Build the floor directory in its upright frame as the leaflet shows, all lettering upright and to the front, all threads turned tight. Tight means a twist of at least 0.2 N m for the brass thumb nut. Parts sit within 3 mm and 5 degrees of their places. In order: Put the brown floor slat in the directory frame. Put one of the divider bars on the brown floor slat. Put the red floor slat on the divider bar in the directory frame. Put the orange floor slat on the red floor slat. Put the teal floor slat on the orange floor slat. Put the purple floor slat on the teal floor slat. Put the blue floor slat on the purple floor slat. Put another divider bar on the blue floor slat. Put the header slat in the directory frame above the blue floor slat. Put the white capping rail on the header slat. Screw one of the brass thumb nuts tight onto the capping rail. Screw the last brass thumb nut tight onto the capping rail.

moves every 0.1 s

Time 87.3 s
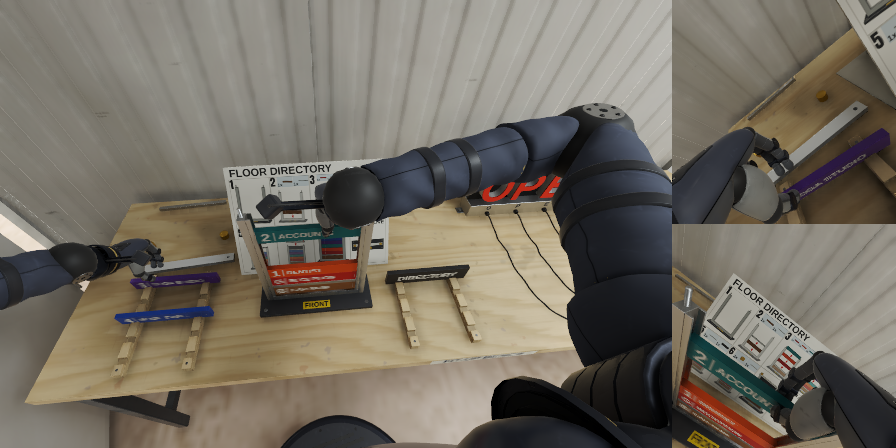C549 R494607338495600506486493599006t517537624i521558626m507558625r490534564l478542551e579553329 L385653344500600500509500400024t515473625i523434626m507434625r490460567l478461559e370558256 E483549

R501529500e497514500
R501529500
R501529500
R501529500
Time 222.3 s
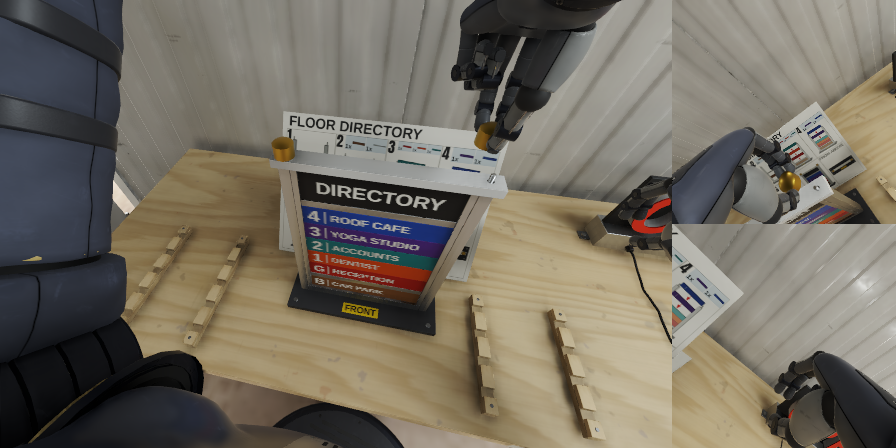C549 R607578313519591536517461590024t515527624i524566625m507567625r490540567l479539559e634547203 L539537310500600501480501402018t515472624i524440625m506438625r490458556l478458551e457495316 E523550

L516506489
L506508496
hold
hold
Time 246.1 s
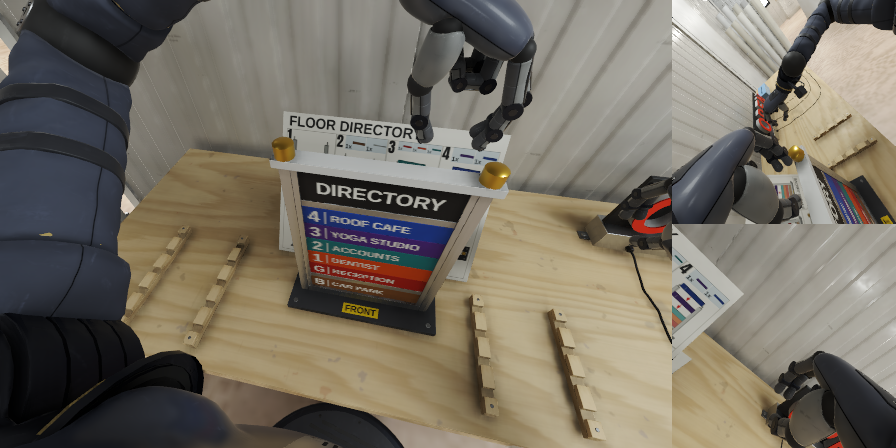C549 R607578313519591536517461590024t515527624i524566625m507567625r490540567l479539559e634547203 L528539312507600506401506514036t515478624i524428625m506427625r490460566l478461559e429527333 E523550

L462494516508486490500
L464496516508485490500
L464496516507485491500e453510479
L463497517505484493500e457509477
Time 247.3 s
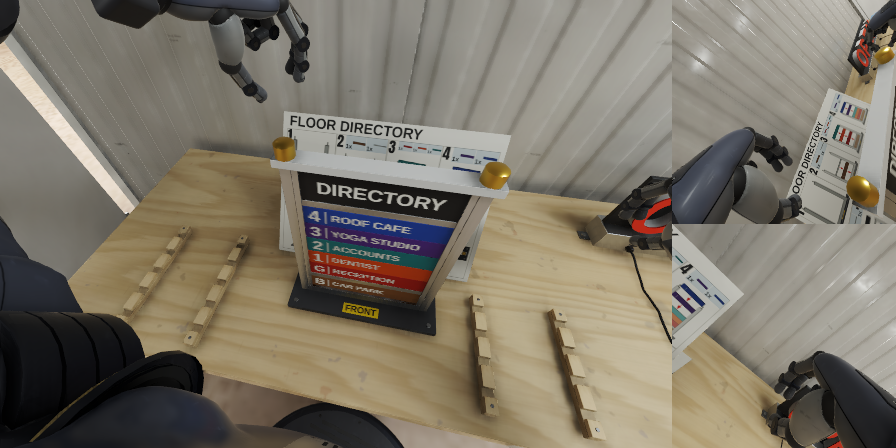C549 R607578313519591536517461590024t515527624i524566625m507567625r490540567l479539559e635547203 L479537339513593534424531444036t515478624i524428625m506427625r490460566l478461559e385541308 E523550

L466510523500480498500
L467512524500480499500
L467514526500481499500
L466516527501481499500
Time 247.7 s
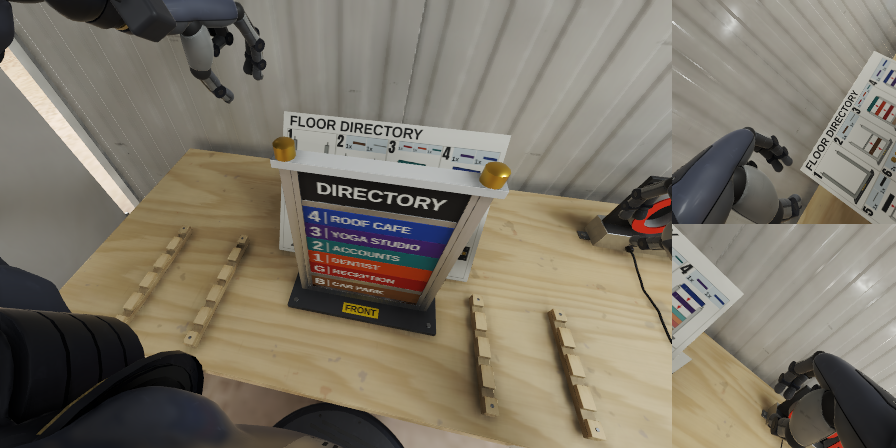C549 R607578313519591536517461590024t515527624i524566625m507567625r490540567l479539559e634547203 L465542349505593536444533424036t515478624i524428625m506427625r490460566l478461559e379546301 E523550

L464518528502481499500
L462519530502481499500
L462519531503483498500
L463519530503485497500
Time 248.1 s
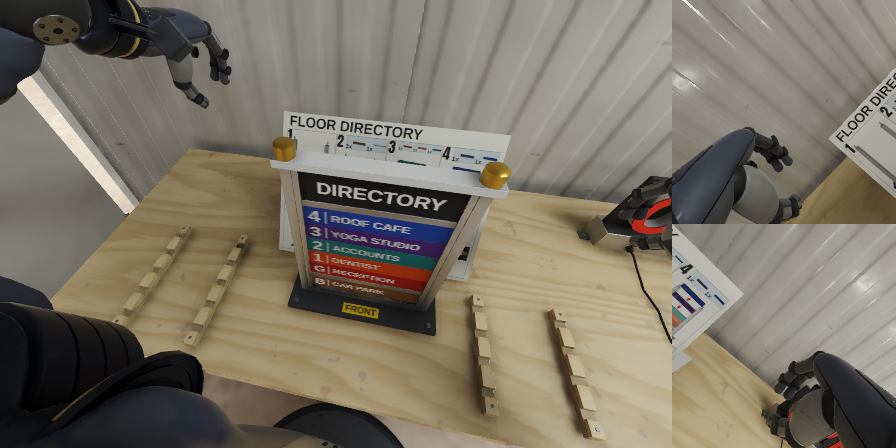C549 R607578313519591536517461590024t515527624i524566625m507567625r490540567l479539559e634547203 L449550362498592539467536413036t515478624i524428625m506427625r490460566l478461559e375550293 E523550

L468515525503489497500
L476511518502493498500
L486506511501496499500
L495503505
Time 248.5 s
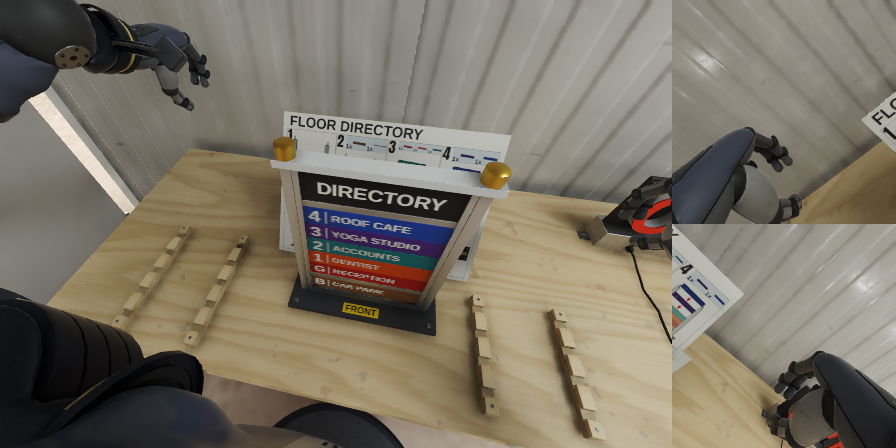C549 R607578313519591536517461590024t515527624i524566625m507567625r490540567l479539559e635547203 L438555370496591541478539411036t515478624i524428625m506427625r490460566l478461559e372551287 E523550

hold
hold
hold
hold
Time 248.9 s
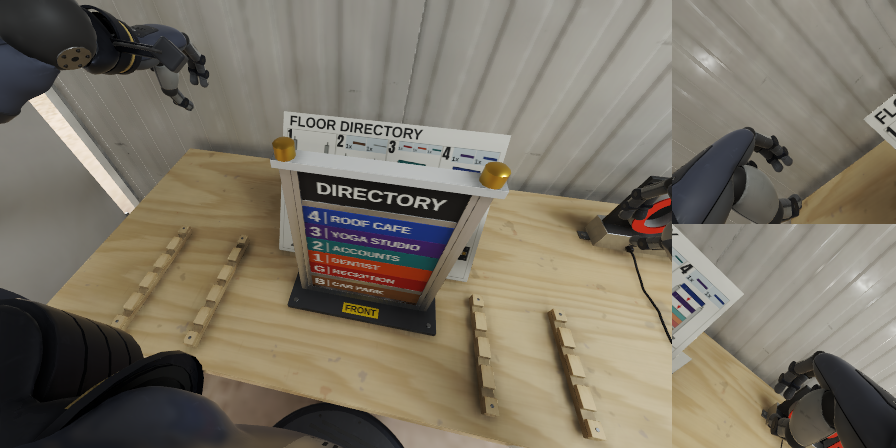C549 R607578313519591536517461590024t515527624i524566625m507567625r490540567l479539559e634547203 L438556371496591541479539411036t515478624i524428625m506427625r490460566l478461559e372551287 E523550

hold
hold
hold
hold
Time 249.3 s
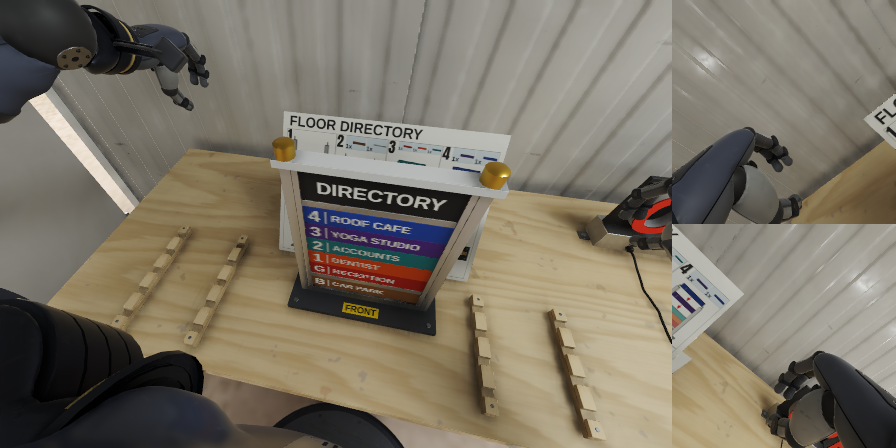C549 R607578313519591536517461590024t515527624i524566625m507567625r490540567l479539559e634547203 L438555371496591541479539411036t515478624i524428625m506427625r490460566l478461559e372551287 E523550

done
